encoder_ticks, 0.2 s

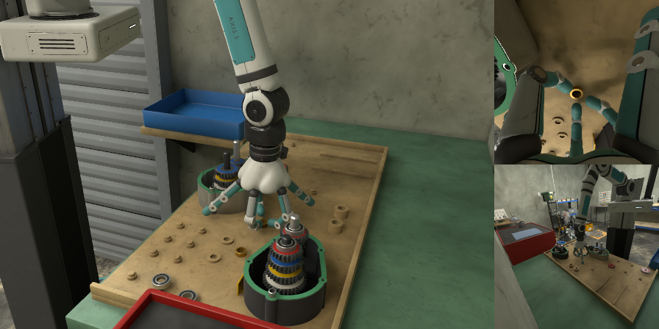R joints 26 61 99 0 20 50, 510 -219 22, -1 0 -100, 24 -97 0, 31, tips 0 -24 132, 113 -37 129, 13 19 133, -14 19 133, -113 -37 129. Torso joints 837. Base. Camera 527 -1002 527, -6 90 -43, 100 6 0
2344,2741,3179,2051,2275,2614,31,0,-24,132,113,-37,129,13,19,133,-14,19,133,-113,-37,129,837,0,0,2048

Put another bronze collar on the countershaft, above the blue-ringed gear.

2344,2758,3169,2052,2268,2613,31,0,-24,133,113,-37,129,13,19,133,-14,19,133,-112,-37,129,837,0,0,2048
